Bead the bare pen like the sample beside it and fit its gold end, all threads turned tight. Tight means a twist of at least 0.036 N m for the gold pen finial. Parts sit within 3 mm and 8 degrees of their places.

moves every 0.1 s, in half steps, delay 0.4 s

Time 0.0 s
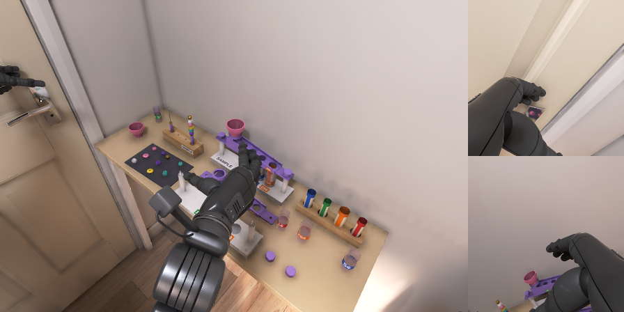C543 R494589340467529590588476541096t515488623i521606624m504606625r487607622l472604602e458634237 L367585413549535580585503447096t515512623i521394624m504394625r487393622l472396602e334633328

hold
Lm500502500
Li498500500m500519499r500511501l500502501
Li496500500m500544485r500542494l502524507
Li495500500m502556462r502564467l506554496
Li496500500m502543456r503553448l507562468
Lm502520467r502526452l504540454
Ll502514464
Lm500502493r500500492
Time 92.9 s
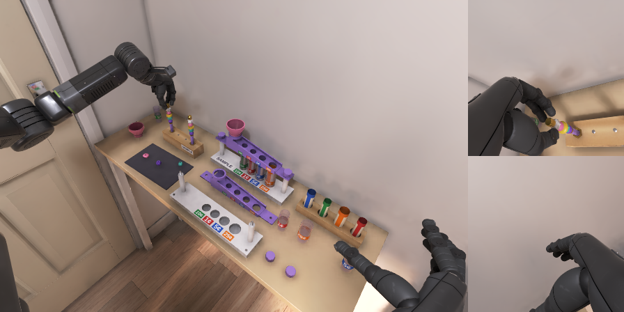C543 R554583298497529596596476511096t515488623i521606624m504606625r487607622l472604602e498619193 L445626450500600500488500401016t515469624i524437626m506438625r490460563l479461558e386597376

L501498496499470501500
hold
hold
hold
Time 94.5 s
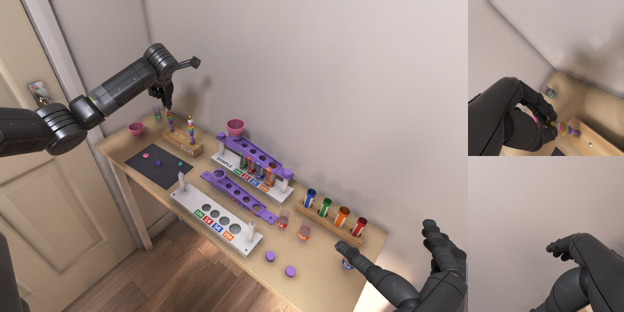C543 R554583298496529596596476511096t515488623i521606624m504606625r487607622l472604602e498619193 L445626450500600500528500404006t515465625i524446627m506443625r490460566l479461559e393598375

L499496501500606497500r500500497l501500497e466458518
L499496501501602499500
L499496501500598500500i499507498r500500497l500500498
L500496500499594499500
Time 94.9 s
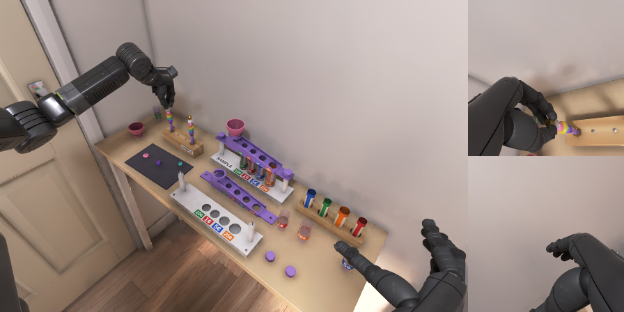C543 R553583298496529596596476511096t515488623i521606624m504606625r487607622l472604602e498619193 L445627450499600499454499411003t515462624i524445625m507442625r490460563l479461557e378594376

L500496500499590499500r500499497l500499498
L501496499501582499500
L503496497501552499500
Li498505498r499499499l500499499
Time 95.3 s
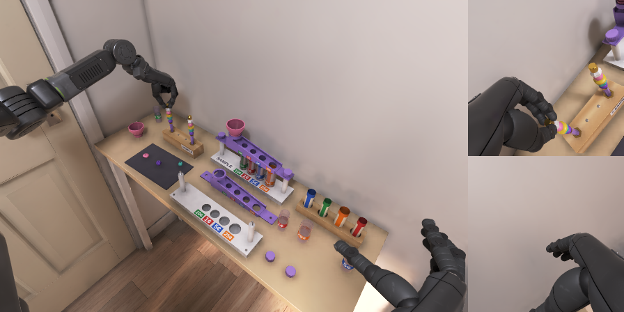C543 R553583298497529596596476511096t515488623i521606624m504606625r487607622l472604602e498619193 L445627450499600500407499463003t516462624i524446625m506443625r491460560l479461554e382587381

hold
L499496499501500501500
Lt500489496r500499499l500499499
hold
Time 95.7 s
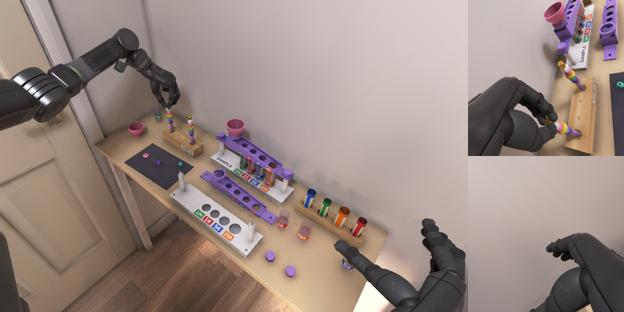C543 R554583298496529596596476511096t515488623i521606624m504606625r487607622l472604602e498619193 L445627451500600499400500509002t516462624i524447625m506443625r491459557l479460552e393580386

Lt500491497i499504498m500505498
L500498497500498500500t500497499i500502499m500502499
L500498497500494500500t500501500i500499500m500499500r500501501l500501501
L500496497500488500500t500501500i500499500
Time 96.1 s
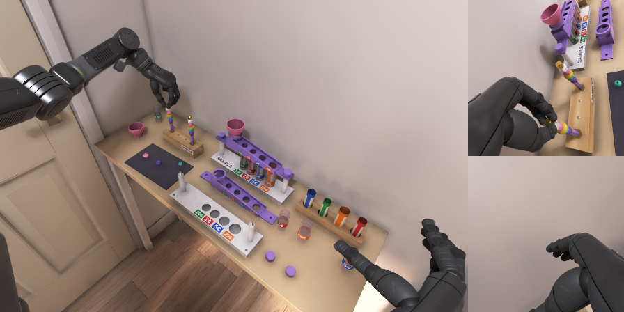C543 R554583298496529596596476511096t515488623i521606624m504606625r487607622l472604602e498619193 L445627451500600500400500509002t515462624i524446625m505443625r490458556l478458551e393580386

L500498497500478500500t500502500i500498500m500498500
L499498499500450500500t500502500i500498500m500498500
L497498497501422501500t500505500i500494500m500495500r500500501
L500496494500406500500i499493500m500495500r500501503l501501504
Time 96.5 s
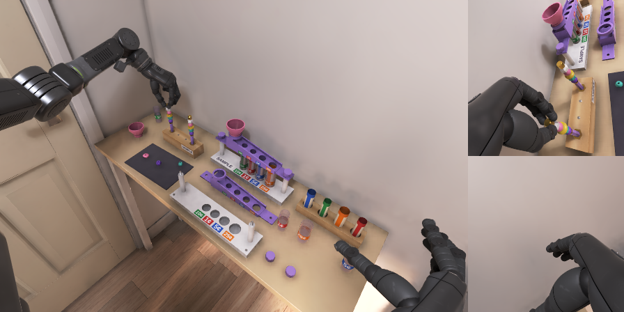C543 R554583298496529596596476511096t515488623i521606624m504606625r487607622l472604602e498619193 L445627451500600500400500505005t515463624i524445625m505441625r490459557l478459552e391581385

L503496494501402499500m501497500r500501506l500501503e455540468
L504496496501400499500i500497500m501500500
L504496496500398500500r500500503l501502503
L504496498499396499500r500500502
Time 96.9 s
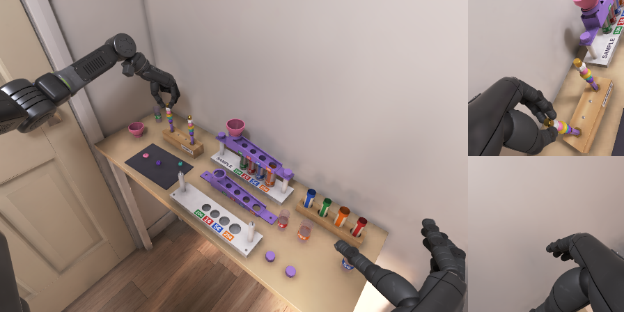C543 R553583298496529596596476511096t515488623i521606624m504606625r487607622l472604602e498619193 L444627450499600500413499451015t515468624i524439625m505436625r490460559l478460554e379588380

L504500498500396500500r500500502l501501503
L504498498500396500500r500500502
L504496498500396500500r500500502
L503498497499396501500l500499501
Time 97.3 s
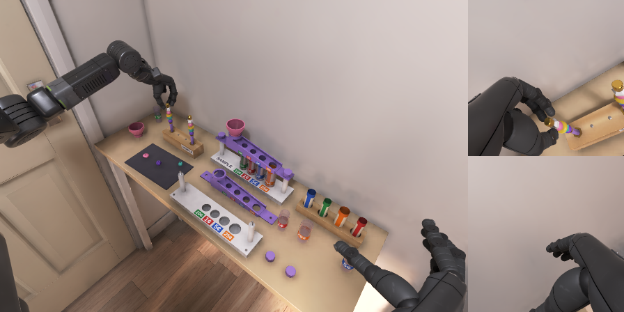C543 R554583298497529596596476511096t515488623i521606624m504606625r487607622l472604602e498619193 L445626450500600500459499409017t515469624i524437625m506437625r490460563l479462557e378594376

L503500497499398501500
L504498496500426503500
L503498497500464503500l500500501
L500498497499490501500
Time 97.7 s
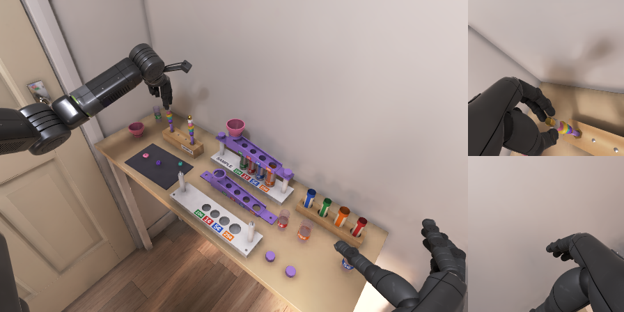C543 R554583298497529596596476511096t515488623i521606624m504606625r487607622l472604602e498619193 L445626450501600500530500405017t515469624i524437625m506437625r490460566l479462558e394598376

hold
hold
hold
L501498499500504500500
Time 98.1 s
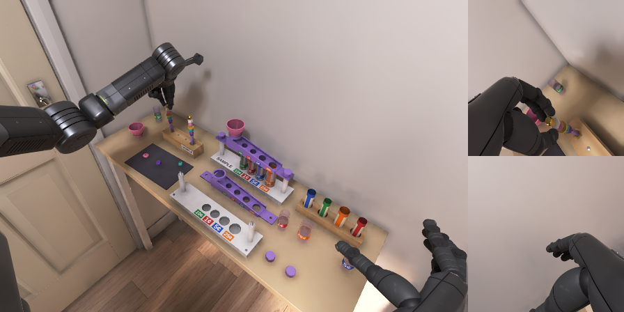C543 R554583298496529596596476511096t515488623i521606624m504606625r487607622l472604602e498619193 L446626450500600501560501420017t515469624i524437625m506437625r490460566l479461559e405597376

L501498499500506500500t500496500i500504500m500504500
L499498499500510500500
L497498497500518500500i500505500m500504500
L497498497500540500500t500496500i500505500m500505500
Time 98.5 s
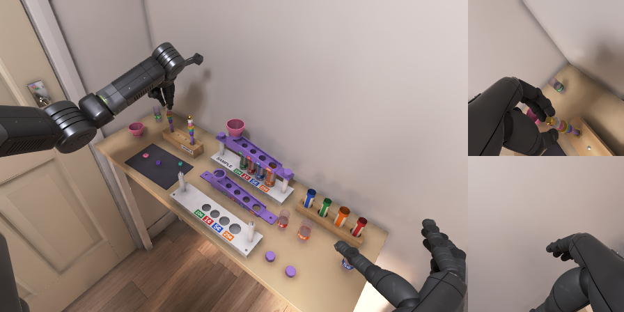C543 R554583298496529596596476511096t515488623i521606624m504606625r487607622l472604602e498619193 L446626450500600500559500419017t515469624i524437625m506437625r490460566l479461560e405597376

L499498499500562500500i500505500
L496498499500586500500t500501500i500505500m500505500
L496498499499600499500t500498499i499501499m500500499
L496496499499608499500t500493498i499502499m500501499r500499498l500500499
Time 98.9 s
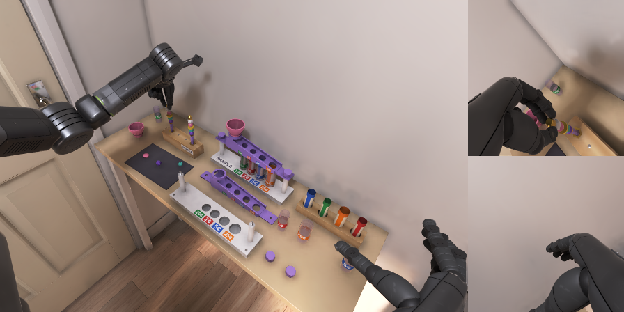C543 R554583298496529596596476511096t515488623i521606624m504606625r487607622l472604602e498619193 L446627450500600500546500411008t515465624i524442625m506441625r490460566l479461560e401598376

L499496499500610500500t501487496i499503498m500502498r500500497l501500497
L500496500501608499500i499505498m500504498
L500496500500606497500i499506498m499505498r500500497e466460518
L499496501500602497500t500490497r500500497l501500497
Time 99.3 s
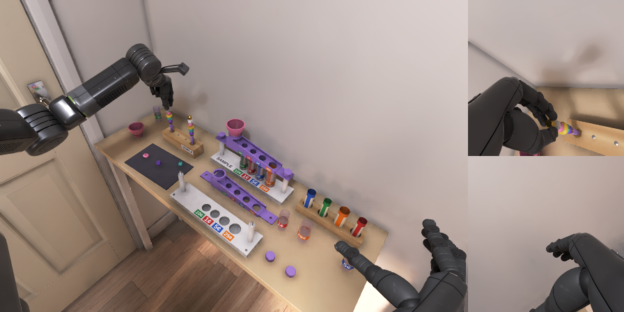C543 R553583298496529596596476511096t515488623i521606624m504606625r487607622l472604602e498619193 L445627450499600499472499404005t515464624i524443625m506443625r490460565l479461559e383597375

L499496501499598499500
L500496500499594499500r500500497
L503498500500592500500i498506498r500500497l500500498
L503498500501582499500
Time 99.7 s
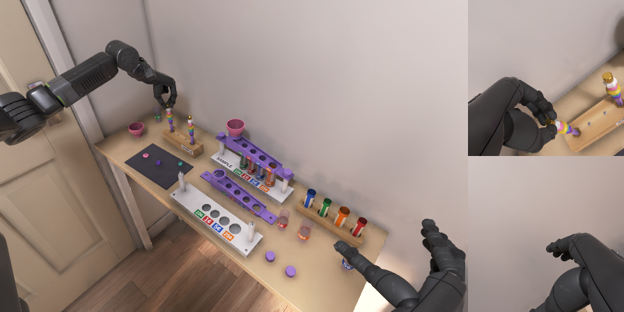C543 R553583298496529596596476511096t515488623i521606624m504606625r487607622l472604602e498619193 L445627450499600500419499441003t516462624i524444625m506444624r490460562l479461556e377590378

L503496497501550499500
Lr499499498l500499499
L497496497501504501500
L497496497
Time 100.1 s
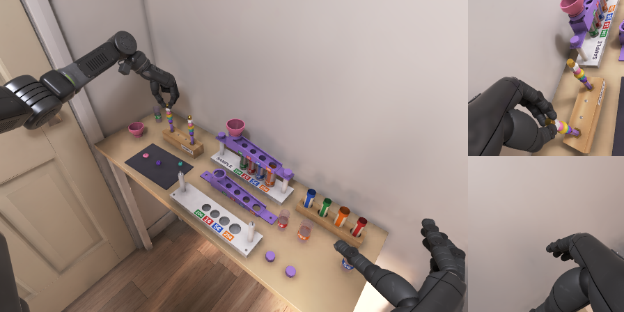C543 R554583298497529596596476511096t515488623i521606624m504606625r487607622l472604602e498619193 L445627451500600499400500501003t515462624i524444625m506444625r491460559l479461553e390582385

Lt500490497r500499499l500499499
Li499506498
L501496499500498500500t500495498i500503499m500502499
L500498497500494500500t501500500i500499500m500499500r500501500l500501501
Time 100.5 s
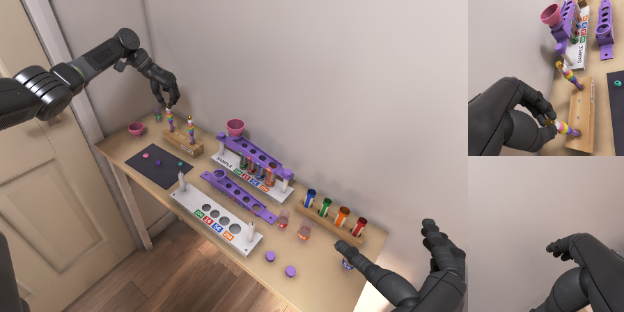C543 R554583298496529596596476511096t515488623i521606624m504606625r487607622l472604602e498619193 L445627451500600500400500510003t515462624i523444625m505444625r490460557l479460552e393580386

L500498497500488500500t500501500
L500498497500482500500t500502500i499498500m500498500
L499498499500460500500t500502500i500498500m500498500
L499498499500430500500t500503500i500497500m500496500
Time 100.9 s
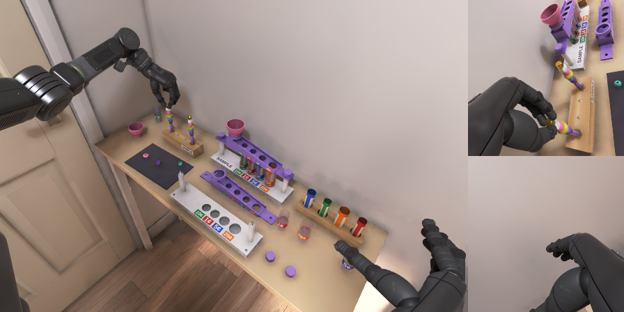C543 R554583298496529596596476511096t515488623i521606624m504606625r487607622l472604602e498619193 L445627451500600500400500508004t515463624i524443625m506444625r490459557l478459552e392581385

L498496496500410500500t500503500i500496500m500496500
L503496494500404500500t500503500r500500502l501500502e448538467
L503496494501402499500i500498500r500499505l501500503e475540471
L504496496501398499500l501501503
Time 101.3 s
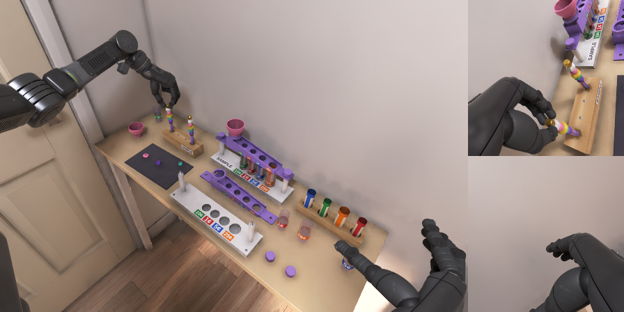C543 R554583298496529596596476511096t515488623i521606624m504606625r487607622l472604602e498619193 L445627451499600500402499479010t515465624i523440626m506441625r490460557l478460553e384586382

L504496498500396500500t500501500m501499501r500500503l501502503
L504498498500396500500r500500502l500501503
L504498498500396500500r500500502l500500502
L504498498500396500500r500500502
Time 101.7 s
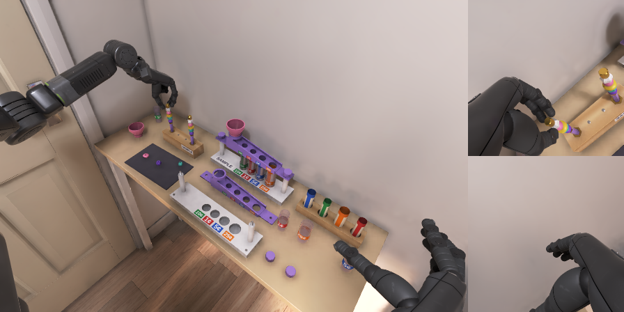C543 R553583298496529596596476511096t515488623i521606624m504606625r487607622l472604602e498619193 L445627450500600500438500422015t515468624i523437626m506438625r490459561l479461555e377593376

L504498498499394501500r500500502l500500501
L504498498499396501500r500500502l500500501
L503498497500416503500
L501498496500452503500l500499501
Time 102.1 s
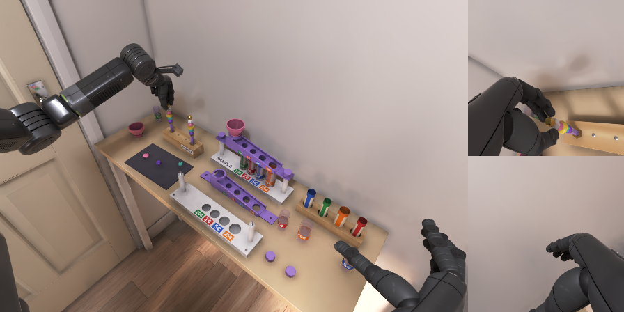C543 R554583298497529596596476511096t515488623i521606624m504606625r487607622l472604602e498619193 L445626450501600500507500400016t515469624i523437626m506437626r490459564l479462558e388598375

L500498497
hold
hold
hold
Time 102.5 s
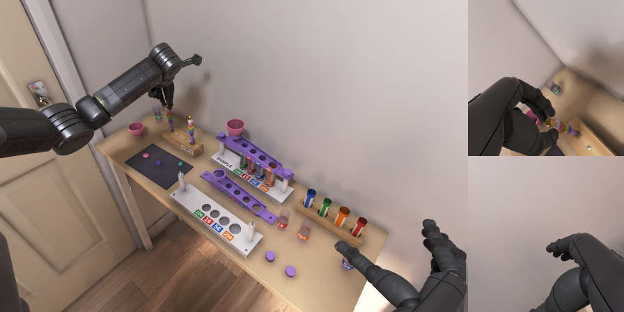C543 R554583298496529596596476511096t515488623i521606624m504606625r487607622l472604602e498619193 L446627450500600501560501420016t515469624i523437626m507437626r490459565l478461559e405597376

hold
L500498497500504500500t500496500i500505500m500506500
L499498499500506500500
L499498499500510500500t500496500i500506499m500506499
L499498499500518500500t500496500i500506499m500506499
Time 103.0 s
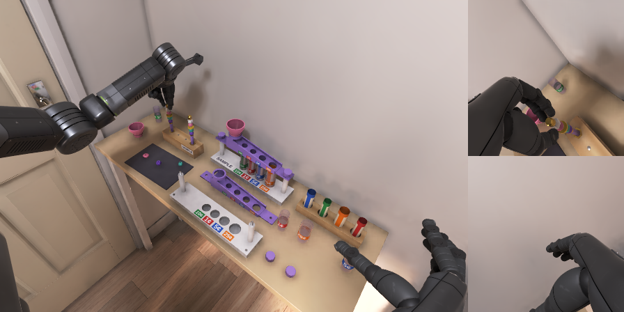C543 R554583298496529596596476511096t515488623i521606624m504606625r487607622l472604602e498619193 L445626450500600500560500420016t515469624i523437626m507437626r490459566l478461559e406597376

L499498499500540500500t500498500i500505500m500506500
L499496499499564499500t500499500i500499500m500501500
L497498497499586499500t500494498i499501499m499501499l501500499
L497498497500600500500t501489496i499503498m499502497r500500497l501500497e402492501
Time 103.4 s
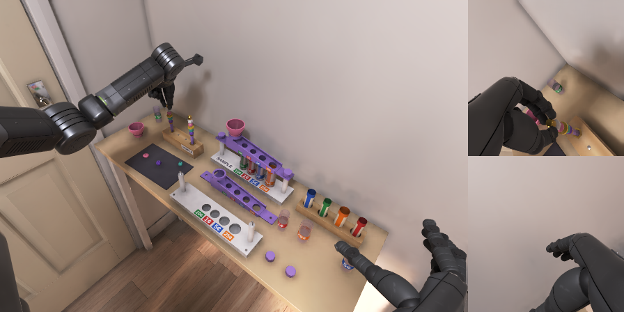C543 R554583298496529596596476511096t515488623i521606624m504606625r487607622l472604602e498619193 L446627450500600500554500416007t515465624i524443625m507444625r490459566l478461559e403598376

L496498499500606500500t501487496i499505498m499504497
L497498500500610500500t501490496i499506498m500505497
L499496499500610497500t500490497i499507498r500500497l500500498
L500496500500606497500m500505498l501500498
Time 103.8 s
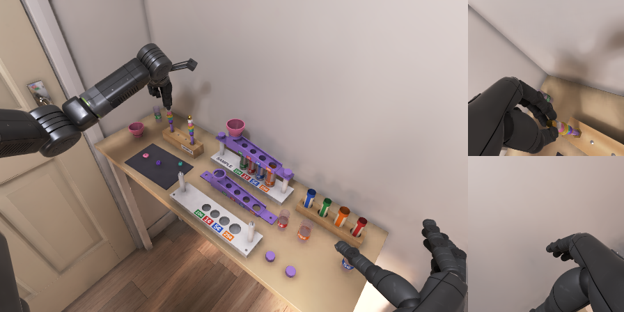C543 R554583298496529596596476511096t515488623i521606624m504606625r487607622l472604602e498619193 L445627450500600499510499400006t516465624i523443625m506445626r490459566l479461559e388598375

L499496501500602497500r500500497l501499498
L499496501499596499500r499500497l500499498
L500498500500594500500
L503498500500592500500r500499497l500500498
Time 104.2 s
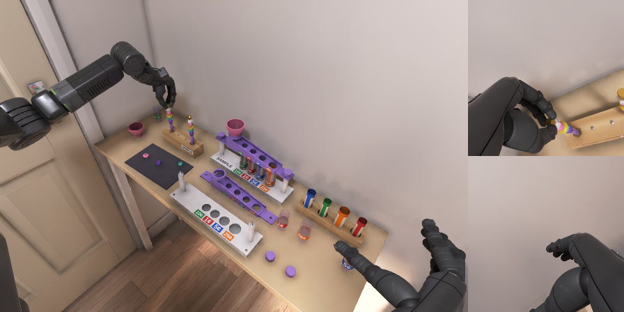C543 R553583298496529596596476511096t515488623i521606624m504606625r487607622l472604602e498619193 L445627450499600500437499422003t516463624i524443625m506445625r491460562l479461556e376592377

L504498498501582499500
L503496497501552499500r500499498l500499498
hold
hold
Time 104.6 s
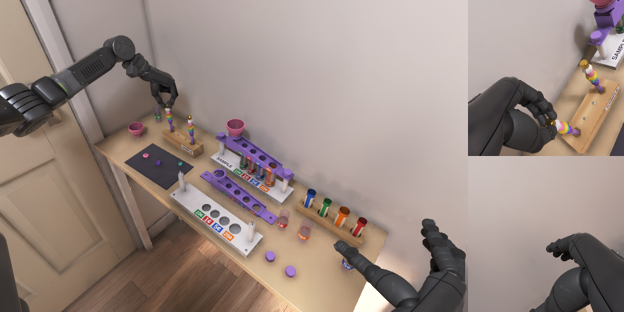C543 R553583298497529596596476511096t515488623i521606624m504606625r487607622l472604602e498619193 L444627451499600499402499478003t515463624i524444625m506445625r490460559l479460553e386585383

Lt501490497r500499499l500499499
hold
hold
L500496497500498500500t501494498i499503499m500502499
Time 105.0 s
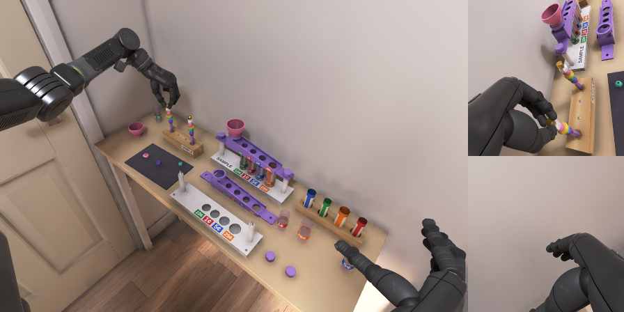C543 R554583298496529596596476511096t515488623i521606624m504606625r487607622l472604602e498619193 L445627451500600500400500509003t515463624i524444625m506445625r490459557l478459551e393581385

L500496497500494500500t500499500i500501500m500501500
L500498497500488500500t500501500i500499500m500499500r500501500
L499498499500476500500t500502500i500498500m500498500
L499498499500446500500t500502500i500498500m500498500
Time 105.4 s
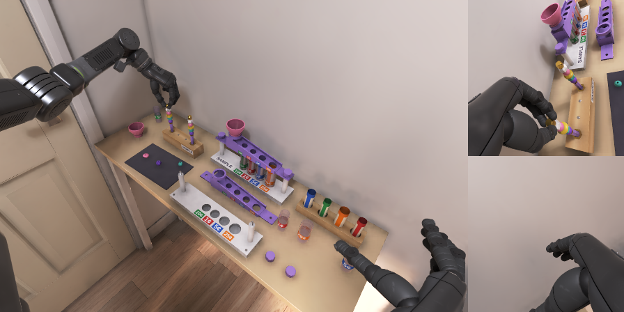C543 R554583298496529596596476511096t515488623i521606624m504606625r487607622l472604602e498619193 L445627451500600500400500508003t515463624i524444625m506445625r490458556l478458551e393581385

L499498499501416501500t500503500i500497500m500497500
L501496496500404500500t500503500i500496500m500496500
L503496494501400499500i500496500m500495500r500501502l500500502e458538468
L504496496501400499500r500501506l501502505
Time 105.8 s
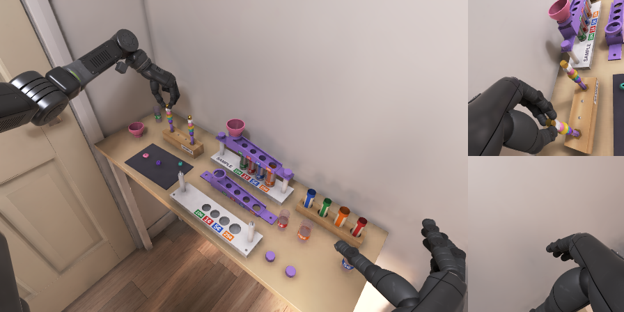C543 R554583298496529596596476511096t515488623i521606624m504606625r487607622l472604602e498619193 L445627451500600499401499488008t515465624i524442626m506443625r490459556l478458551e386585383

L504498496500396500500r500501505l500502503
L504496498500396500500t500501500l501502505
L504498498500396500500r499499504l500500503
L504498498500396500500l500500503
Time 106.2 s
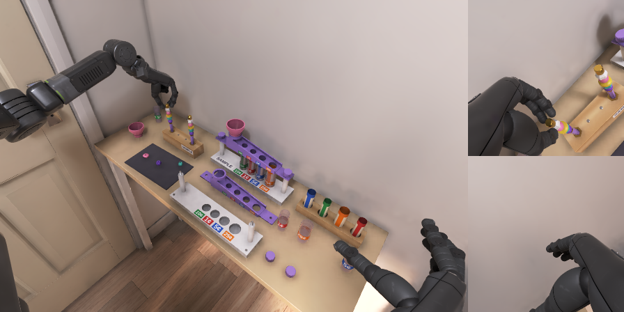C543 R553583298496529596596476511096t515488623i521606624m504606625r487607622l472604602e498619193 L444627450499600500431499428015t515468624i524438626m506438625r491460558l478459553e377592377

L504498498500394500500r500499503l500500502
L503498497499394501500r500500502
L503498497499400501500
L503498497500434503500l500500501
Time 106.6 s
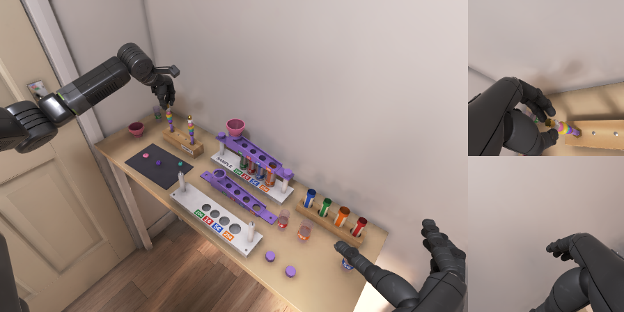C543 R554583298497529596596476511096t515488623i521606624m504606625r487607622l472604602e498619193 L445627450500600500497500400016t515469624i524437626m506438625r490459563l478460557e386598375

L503498497500472503500r500500501
L500498497499494501500
hold
hold
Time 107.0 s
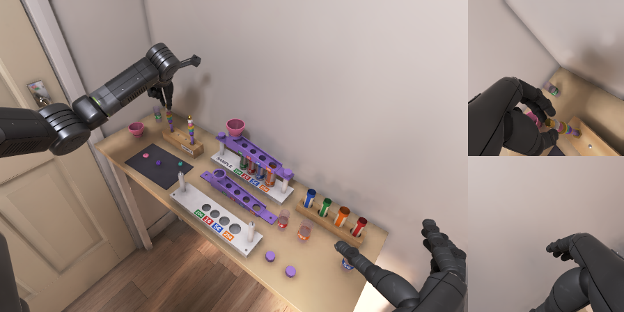C543 R554583298497529596596476511096t515488623i521606624m504606625r487607622l472604602e498619193 L446627450500600501558500418016t515469624i524437626m506437625r490459565l478460559e404597376

hold
L500498497500502500500t500499500i500503500m500502500
L499498499500506500500t500496500i500506500m500505500
L499498499500512500500
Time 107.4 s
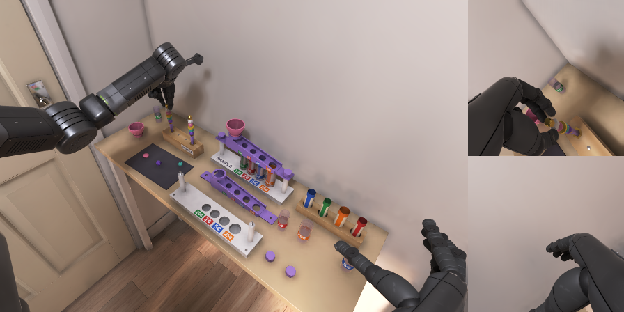C543 R554583298496529596596476511096t515488623i521606624m504606625r487607622l472604602e498619193 L446627450500600500560500420016t515469624i524437626m506437625r490459566l478460559e406597376

L499496499500520500500t500496500i500506500m500505500
L499498499500538500500t500496500i499506500m500505500
L497498500500562500500t500501500i499506500m500501500
L496498499499586499500t500497499i499502499m500501499
L497498497499600499500t501492497i499502498m500502498r500500498l501500499
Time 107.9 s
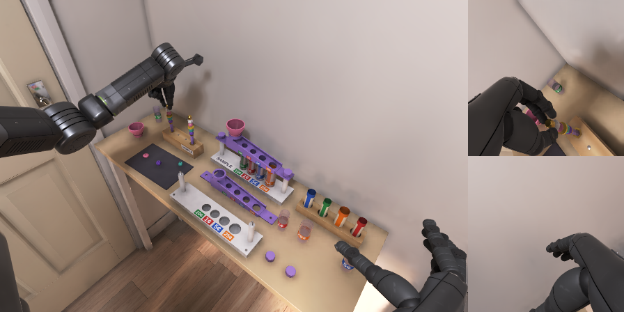C543 R554583298496529596596476511096t515488623i521606624m504606625r487607622l472604602e498619193 L446627450500600500555500416009t515466624i524443626m506442625r490459566l478460559e403597376

L497498497500608500500t501487496i499503498m500505498r500500497l501500497
L499498499501610499500i499504498m500505498
L497496500500608497500t500490497i499506498m500506498r500500497
L497496500499608499500r500500497l501500498e465458519
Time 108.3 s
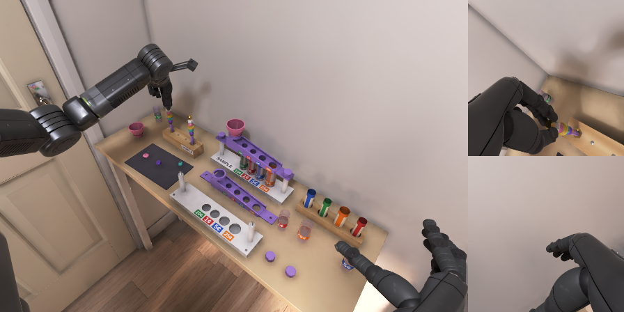C543 R554583298496529596596476511096t515488623i521606624m504606625r487607622l472604602e498619193 L445627450500600499510499400006t515466624i524447626m506443625r490459566l478460559e388598375

L499496501499604499500l501499498
L499496501500600497500r500500497l500499498
L501496501500596497500
L503498500501592499500t499490497r500499497l500500498
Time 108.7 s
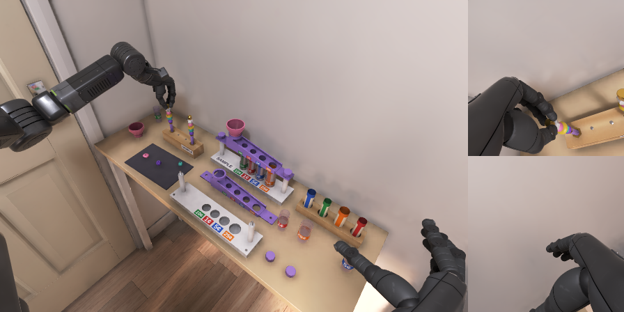C543 R553583298496529596596476511096t515488623i521606624m504606625r487607622l472604602e498619193 L445627450499600499438499422003t516463624i524446625m506444625r490459562l479460556e377592377

L504498498500580500500
L503496497500548500500i499505498r500499498l500499498
L500496497500518500500
Lr500499498l500499498
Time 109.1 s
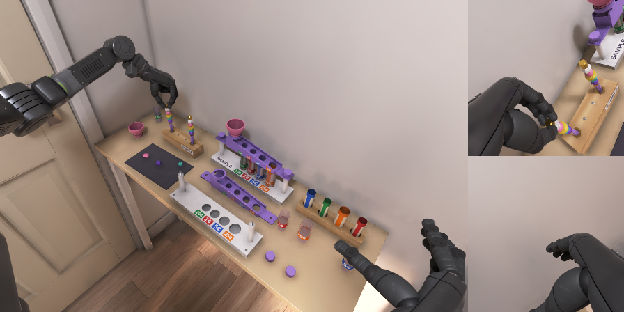C543 R553583298497529596596476511096t515488623i521606624m504606625r487607622l472604602e498619193 L444627451500600499402499480003t516463624i524446625m506444625r490459559l479459554e386585383

hold
hold
hold
L500498497501496501500t499493498i499503499m500504498
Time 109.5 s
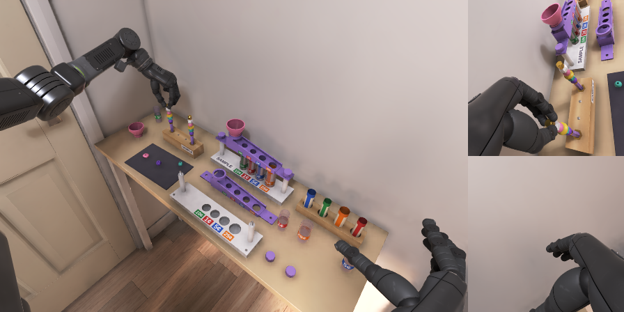C543 R554583298496529596596476511096t515488623i521606624m504606625r487607622l472604602e498619193 L445627451500600499400500509003t515463624i524446625m506444625r490458557l478459552e393580386

L500498497500492500500t500498500i500501500m500501500
L500496497500486500500t500501500i500499500m500499500
L500498497500476500500t500501500i500498500m500498500
L499498499501448501500t500502500i500498500m500498500
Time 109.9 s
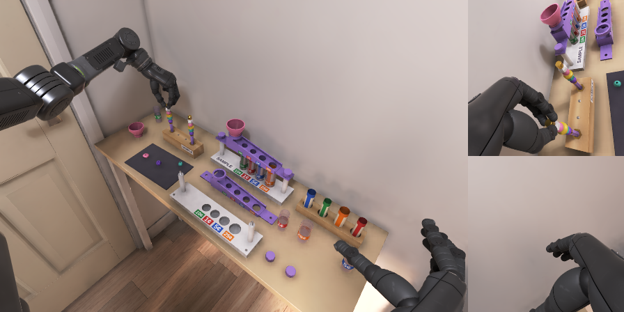C543 R554583298496529596596476511096t515488623i521606624m504606625r487607622l472604602e498619193 L445627451500600499400500509003t515464624i524446625m506444625r490458556l478458551e393580386

L499498499501418501500t500502500i500497500m500497500
L500498494501402499500t500505500i500493500m500495500r500501502l500501501e430540466
L503496494500400497500t500504500r500501504l500501503e460540467
L504494496501400499500t500502500r500503505l501503504
